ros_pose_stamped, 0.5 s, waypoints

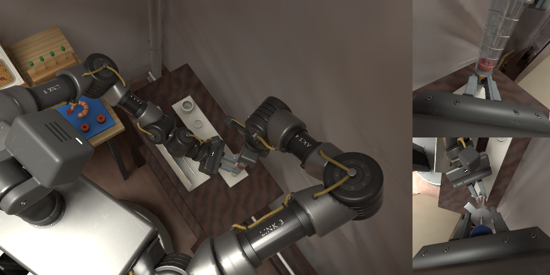R 476 -238 210, 0 0 -100, 98 20 0, 41. L 475 -234 83, 30 -88 -38, -95 -32 0, 17. Base. Camera 70 -240 1248, 35 12 -93, 55 -83 10
right_pose: {position: {x: 0.4761, y: -0.2381, z: 0.2099}, orientation: {x: 0.634, y: 0.773, z: 0.001, w: 0.000}}
right_gripper: {position: 0.0410}
left_pose: {position: {x: 0.4750, y: -0.2342, z: 0.0829}, orientation: {x: 0.673, y: -0.485, z: 0.455, w: 0.324}}
left_gripper: {position: 0.0168}
base: {forward: 0.0000, left: 0.0000, turn_left: 0.000}

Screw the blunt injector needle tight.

right_pose: {position: {x: 0.4778, y: -0.2370, z: 0.2099}, orientation: {x: 0.945, y: 0.327, z: 0.001, w: 0.000}}
right_gripper: {position: 0.0313}
left_pose: {position: {x: 0.4746, y: -0.2340, z: 0.0830}, orientation: {x: 0.674, y: -0.482, z: 0.454, w: 0.327}}
left_gripper: {position: 0.0000}
base: {forward: 0.0000, left: 0.0000, turn_left: -0.001}
